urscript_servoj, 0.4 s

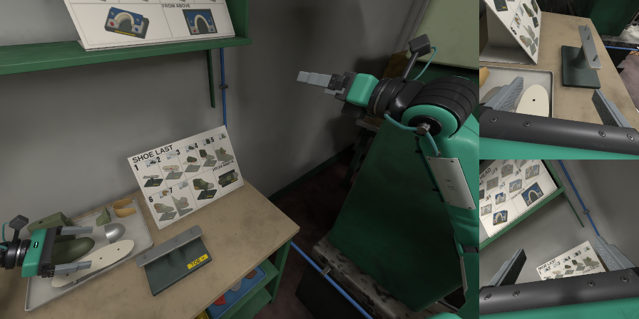R joints 36 56 4 136 -121 63 49, 538 -302 566, 91 40 -7, 34 -86 -39, 110. L joints 11 47 -5 96 -76 77 -69, 551 327 151, 21 -85 -49, -97 -24 1, 110. Torso joints 723. Base. Head -14 37. Camera 138 -21 707, 77 -20 -61, -25 -97 0
servoj([0.6311, 0.9816, 0.0720, 2.3701, -2.1132, 1.1038, 0.8605]) # right
rq_move(0) # right
servoj([0.1878, 0.8190, -0.0914, 1.6801, -1.3218, 1.3405, -1.1981]) # left
rq_move(0) # left
set_torso([0.723])
set_base([0.000, 0.000, 0.0000])
set_head([-0.2494, 0.6513])

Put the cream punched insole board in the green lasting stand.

servoj([0.6346, 0.9819, 0.0699, 2.3687, -2.1130, 1.1053, 0.8612]) # right
servoj([0.1137, 1.0234, -0.1440, 1.4520, -1.1285, 1.2910, -1.4607]) # left
set_base([0.000, 0.000, -0.0001])
